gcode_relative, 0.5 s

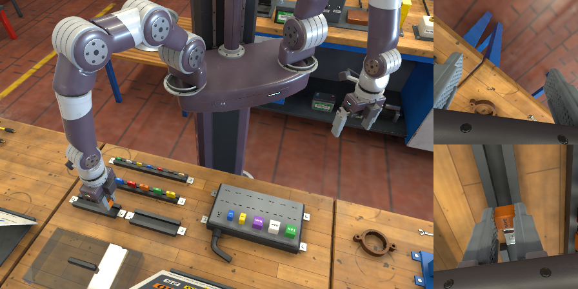R 257 -493 55, 0 0 -100, -83 56 0, 22. L 318 251 216, 0 0 -100, 0 100 0, 94. Base. Camera 816 -319 855, -64 20 -74, 29 96 0

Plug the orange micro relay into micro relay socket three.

T1 G91 G1 X23.0 Y54.8 Z44.4 A0.0 B0.0 C0.0 S0.0
